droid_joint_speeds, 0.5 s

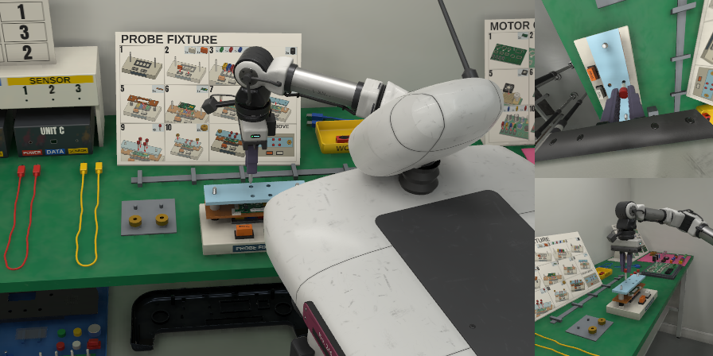R joints 51 111 -80 100 -67 96 -23, 721 23 150, 0 0 -100, 97 -26 0, 15. Torso joints 506. Camera -642 568 1205, 74 -32 -60, -37 -93 3

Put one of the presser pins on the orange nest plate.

[0.01, -0.02, -0.01, 0.02, -0.02, -0.02, 0.00, 0.90, 0.000]
